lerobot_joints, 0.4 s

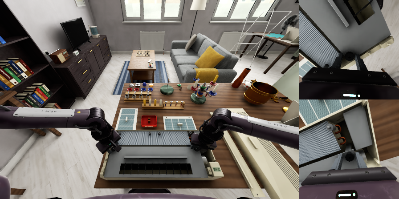R joints 78 69 -104 121 -70 -16 155, 350 -278 131, 0 0 -100, -28 -96 0, 40. L joints 98 51 -127 122 -61 -12 -156, 351 212 131, 0 0 -100, -74 67 0, 40. Torso joints 780. Base. Head 0 45. Camera 137 -1 754, 70 0 -71, 0 -100 0
{"right_j1.pos": 78.3, "right_j2.pos": 69.2, "right_j3.pos": -103.8, "right_j4.pos": 120.7, "right_j5.pos": -70.2, "right_j6.pos": -16.4, "right_j7.pos": 155.2, "right_grip.pos": 36, "left_j1.pos": 97.6, "left_j2.pos": 51.2, "left_j3.pos": -127.2, "left_j4.pos": 122.2, "left_j5.pos": -60.7, "left_j6.pos": -11.9, "left_j7.pos": -155.9, "left_grip.pos": 36, "t1.pos": 780.3, "forward.pos": 0.0, "left.pos": 0.0, "turn_left.pos": 0.0, "pan.pos": 0.0, "tilt.pos": 45.1}

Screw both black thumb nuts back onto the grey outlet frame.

{"right_j1.pos": 78.6, "right_j2.pos": 69.4, "right_j3.pos": -104.2, "right_j4.pos": 120.8, "right_j5.pos": -70.0, "right_j6.pos": -16.3, "right_j7.pos": 138.6, "right_grip.pos": 36, "left_j1.pos": 96.3, "left_j2.pos": 52.4, "left_j3.pos": -125.5, "left_j4.pos": 122.2, "left_j5.pos": -61.3, "left_j6.pos": -12.2, "left_j7.pos": -140.1, "left_grip.pos": 36, "t1.pos": 779.8, "forward.pos": -0.1, "left.pos": -0.1, "turn_left.pos": 0.0, "pan.pos": 0.0, "tilt.pos": 45.1}
